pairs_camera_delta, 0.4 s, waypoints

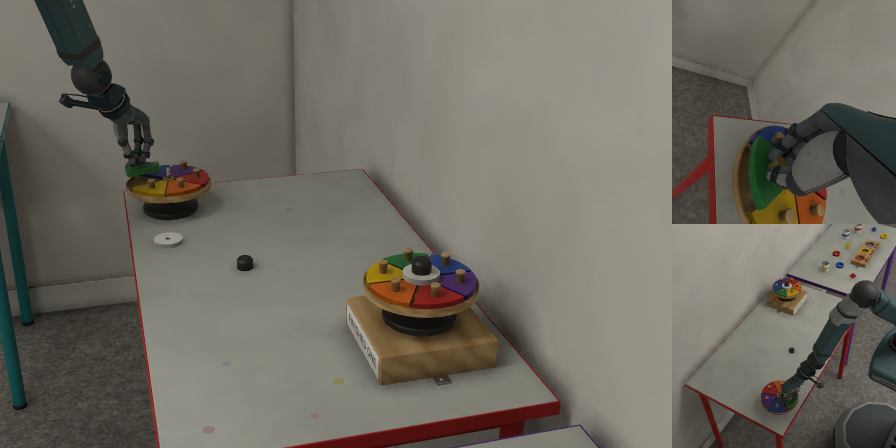R -427 -139 1854, 2 92 40, 47 -36 80, 4, tips 15 38 124, 24 58 125, 6 56 125. Base. Camera 761, 0 -91 -41

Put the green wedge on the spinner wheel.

position x=-2 y=+7 z=+6 rotation rx=+0.3 ry=+0.0 rz=+0.0 grip=-4 thumb thumb_x=+0 thumb_y=+2 thumb_z=-1 index index_x=-1 index_y=-4 index_z=-1 middle middle_x=+0 middle_y=-1 middle_z=+0 | base forward=+0 left=+0 turn_left=+0.0
